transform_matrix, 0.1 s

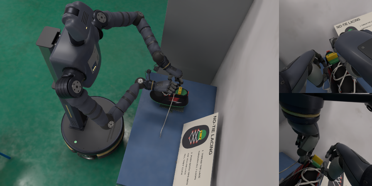R 600 52 182, 81 -3 -58, 58 7 81, 4, tips 17 33 106, 18 61 108, 6 43 74, -10 40 66, -22 40 59. L 602 109 147, 29 -40 -87, -94 7 -34, 0, tips 18 -37 106, 19 -52 108, 7 -45 62, -10 -43 56, -22 -42 51. Base. Camera 519 -818 1637, -8 48 -87, 97 23 4
right matrix: -0.020 0.581 0.814 0.600 0.997 0.071 -0.026 0.052 -0.073 0.811 -0.580 0.182; gripper: 0.004; thumb: 0.017 0.033 0.106; index: 0.018 0.061 0.108; middle: 0.006 0.043 0.074; ring: -0.010 0.040 0.066; little: -0.022 0.040 0.059
left matrix: -0.193 -0.938 0.288 0.602 -0.915 0.066 -0.398 0.109 0.354 -0.340 -0.871 0.147; gripper: 0.000; thumb: 0.018 -0.037 0.106; index: 0.019 -0.052 0.108; middle: 0.007 -0.045 0.062; ring: -0.010 -0.043 0.056; little: -0.022 -0.042 0.051
base: 0.000 0.000 0.000

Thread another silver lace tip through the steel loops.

right matrix: -0.022 0.581 0.813 0.601 0.997 0.072 -0.025 0.058 -0.073 0.811 -0.581 0.179; middle: 0.006 0.044 0.073; ring: -0.010 0.040 0.065; little: -0.021 0.040 0.058
left matrix: -0.192 -0.938 0.288 0.602 -0.916 0.065 -0.397 0.107 0.353 -0.340 -0.872 0.147; thumb: 0.018 -0.042 0.104; index: 0.020 -0.047 0.105; middle: 0.007 -0.044 0.063; ring: -0.011 -0.042 0.056; little: -0.021 -0.042 0.051
